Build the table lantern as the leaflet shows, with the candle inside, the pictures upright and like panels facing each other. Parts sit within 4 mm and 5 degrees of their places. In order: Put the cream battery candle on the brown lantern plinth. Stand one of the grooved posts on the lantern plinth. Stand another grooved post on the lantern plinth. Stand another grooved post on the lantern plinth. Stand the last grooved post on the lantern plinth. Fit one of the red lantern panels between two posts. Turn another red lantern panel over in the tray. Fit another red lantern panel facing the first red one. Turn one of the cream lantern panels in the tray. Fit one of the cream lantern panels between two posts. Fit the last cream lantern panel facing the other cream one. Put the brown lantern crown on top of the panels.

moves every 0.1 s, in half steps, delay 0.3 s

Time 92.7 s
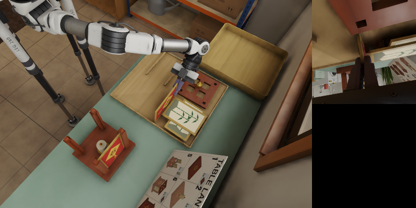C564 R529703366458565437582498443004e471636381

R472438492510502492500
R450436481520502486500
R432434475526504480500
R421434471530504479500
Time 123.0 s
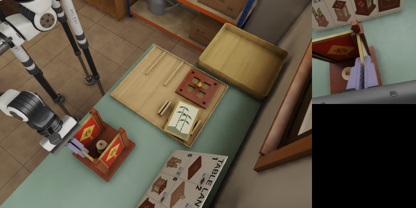C564 R450673290552577463443499418004e339653348

hold
hold
hold
hold
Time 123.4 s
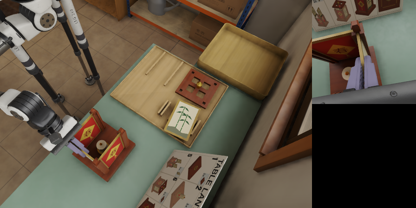C564 R450673290552577463443499418004e339653348

hold
hold
hold
hold
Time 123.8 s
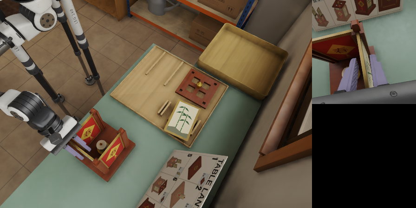C564 R450673290552577463443499418023e339653348

R488480510
R474460518
R472454524
R484462526498500502511
R507472532496500508500
R527476542492502512526
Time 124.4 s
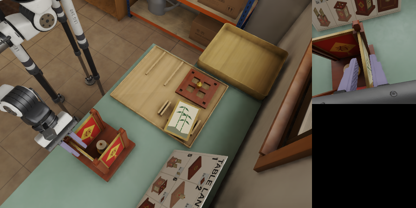C564 R446668292552577463443499418023e337652350

R551480557488502518500
R569486565484502522532e563436463
R579492567484502524500
R581498567484504522519
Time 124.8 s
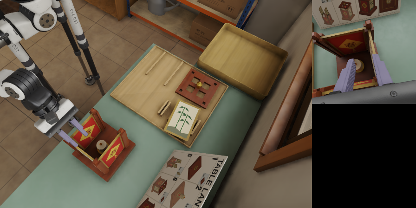C564 R449662300547578459442492419040e337645350

R579504567484502524500
R577510569484502524517
R575516569484502524500
R575520569482500524511
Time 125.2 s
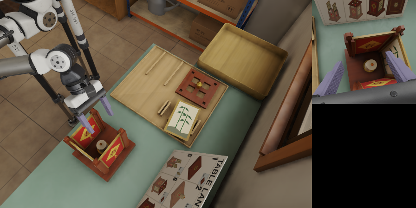C564 R465660314534579448444473422080e353631342

R577524565484500524500
R581528559484500524504
R583534553484500524500
R585536549484498524500
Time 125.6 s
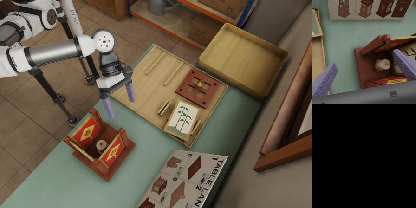C564 R481664329520576438449454427106e379618337

R587538544486498522500
R589538542486498522500
R589538540486498522500
R591538542486498522500
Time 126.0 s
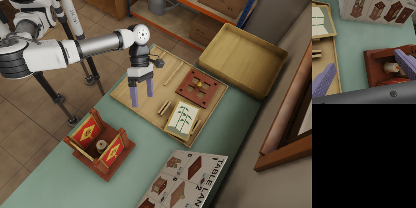C564 R499670340507570429459438434110e411614340

R591536542486498522500
R589534544484498522500
R589534544484498522500e608532592
R589534544486498522500e600534602
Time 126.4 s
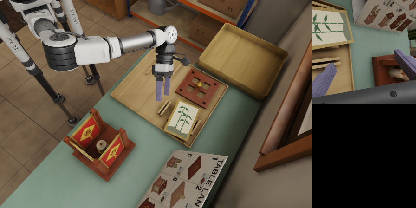C564 R518678348497563422470425441110e439618350

R585534537486498520500
R576538527488498518500
R556538509492498512500
R532536493494498508500
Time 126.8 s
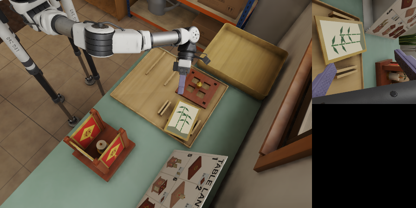C564 R536684357488553416483415450110e462626369

R512530482
R502524482
R500514486
hold
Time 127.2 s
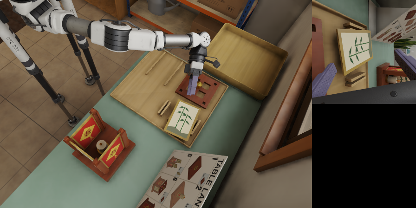C564 R547692359484546413490411455110e473637384

hold
hold
R496512482
R495526466
R493526458
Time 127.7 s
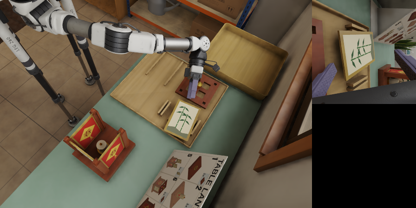C564 R547694356484546413491411455110e473639384

R495516464
R495510468
R494508474
R496504484
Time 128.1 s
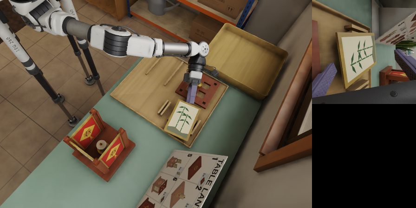C564 R546698351484546413490411455110e472641382

hold
hold
R500500502500500500460
R500500500500500500460
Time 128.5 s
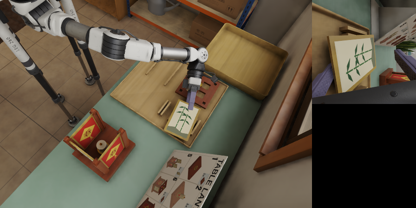C564 R545699345484546413491411455110e471641379

R500500500500500500460
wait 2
R500500500500500500460
R500500500500500500460
R500500500500500500460
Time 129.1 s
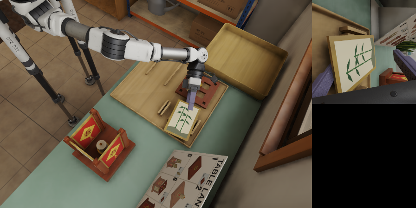C564 R545699345484546413491411455098e471641379

R500500500500500500460
R500500500500500500460
R500500500500500500460
R500500500500500500460
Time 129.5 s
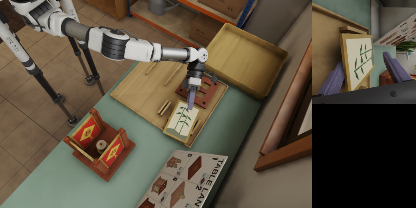C564 R545699345484546413491411455070e471641379

R500500500500500500470
hold
hold
hold
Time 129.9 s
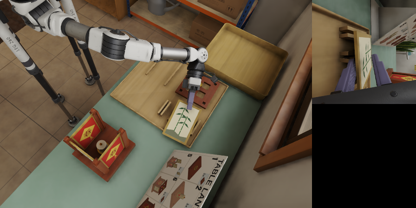C564 R545699345484546413491411455024e471641379

hold
hold
hold
R502484504
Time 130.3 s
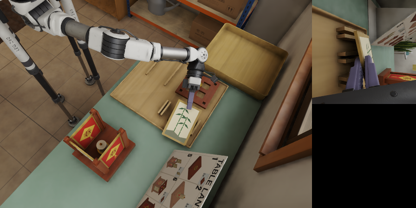C564 R545698345484544411490410457006e471641379

R502458504
R502440504
R500434498
R500448500
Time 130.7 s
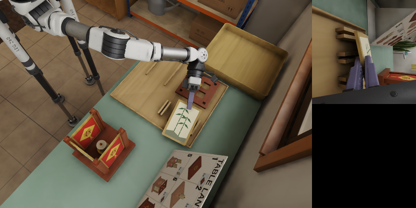C564 R545697345484543411491410458005e471641379

R502468500
hold
R500496500
hold
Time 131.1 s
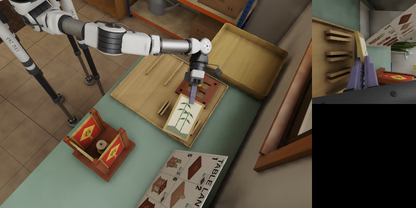C564 R545685345485546413490411455004e469633378

hold
R482484494506502496500
R460466489514504492500
R440446483520504486500
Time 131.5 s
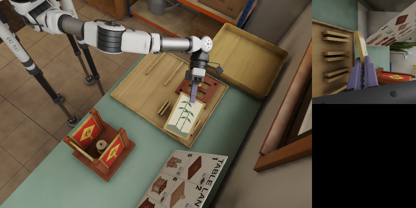C564 R545683345485546413490411455004e469632378

R430438483524506484500
R426432481526506482500
R426432481528506482500
R426430481528506482500
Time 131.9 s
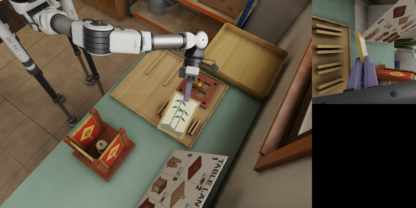C564 R536675343487556418484417446004e461624369

R426430481528508482500
R426432483526508482500e399476450
R426432483526506482500e401496448
R426430481528506482500e401498456
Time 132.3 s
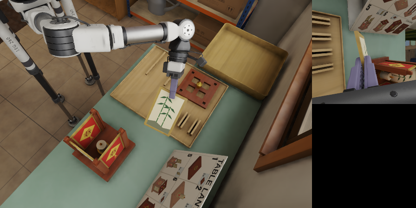C564 R521662339492572431472432432004e441610356

R426430481528506482500
R426430481526506482500
R426430481526506482500
R426432477526506484500
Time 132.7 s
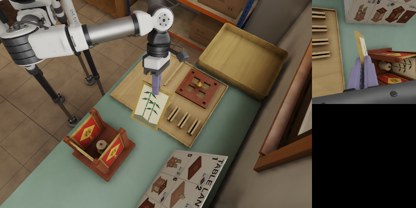C564 R505647336500585447461451422004e420607346

R424434473526506484500
R425438465524508484500
R425444459522508484500
R427450455520508486500
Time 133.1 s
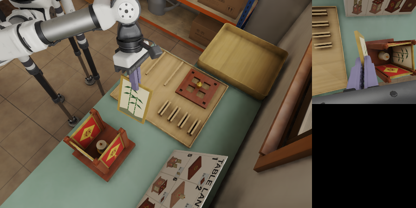C564 R490633331509593463453471417004e400605342

R429456455518508488500e440504503
R439468459514508490500e452502505
R453482467512506492500
R472500480
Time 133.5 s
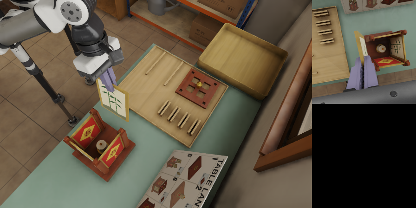C564 R474622323518596478446490416004e384607341

R486512490504502498500
hold
R498504500
hold
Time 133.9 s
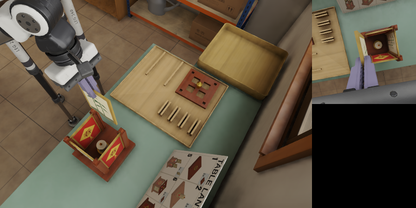C564 R466619317522596484443499418004e376609342

hold
R504516498498500500500
R508532498
R506536498
R502528500
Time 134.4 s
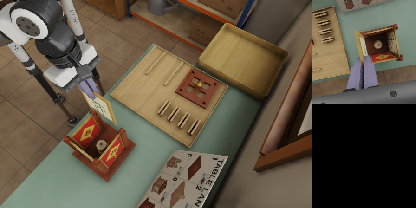C564 R465621317522596484443499418004e375609341

R500516500
hold
hold
hold
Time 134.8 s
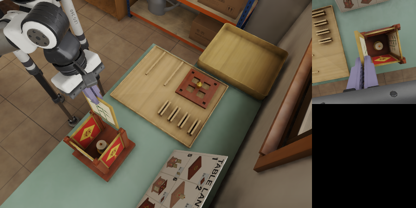C564 R466627317522596483443499418004e374612340

R502506500
R502512500
R502520500
R500528500
R498546500500500498500
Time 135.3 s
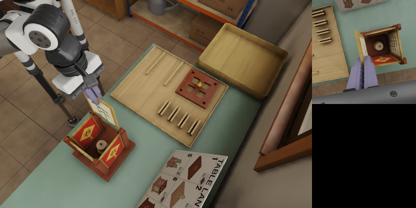C564 R467628317522596483443499418004e374613340

R498562500
R500576500
R502584500
R500588500
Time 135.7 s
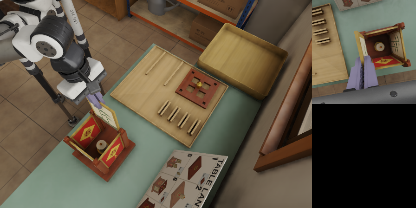C564 R466636317523596483443499418004e372616339

R498586500
R498578502
R500570502
R500558500
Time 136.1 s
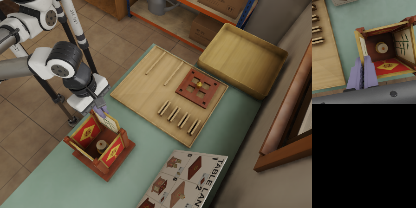C564 R467654316523596483443499418004e368625338

R500548500500500498500
R500536500e492528498
R500526500
R502514500
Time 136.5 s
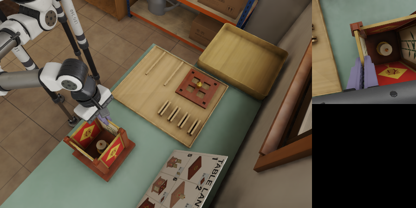C564 R466668316522596483443499418004e365632337

hold
hold
R500500500
R500500500500500498519
